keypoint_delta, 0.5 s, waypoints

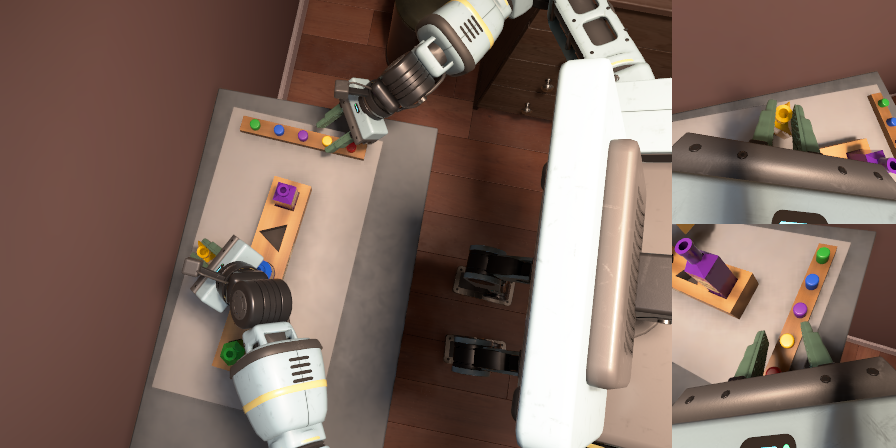R -21 1012 354, -66 72 -22, -32 0 95, 43. L -236 937 116, -59 68 44, 60 0 80, 20. Base. Camera 1076, -1 98 17, 100 1 0

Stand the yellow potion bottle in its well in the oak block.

R501503500499500500499500500 L504490487576501534587501585 B500500500
